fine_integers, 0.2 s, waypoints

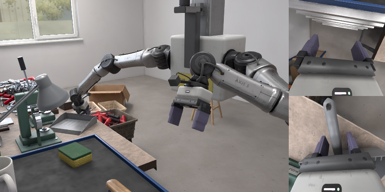R 203 -836 35, -41 -22 -89, -47 88 0, 52. L 498 291 366, 50 7 -87, -15 -98 -16, 94. Base. Camera 1066 754 660, -64 -72 -28, -74 67 -3
20260,-83644,3509,6408,-25904,1596,5175,49776,29148,36621,-29140,2758,-7632,9400,0,0,0

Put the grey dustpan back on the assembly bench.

20632,-83436,4359,6408,-25903,1594,5175,49780,29149,36631,-29139,2759,-7632,9400,19,-4,2
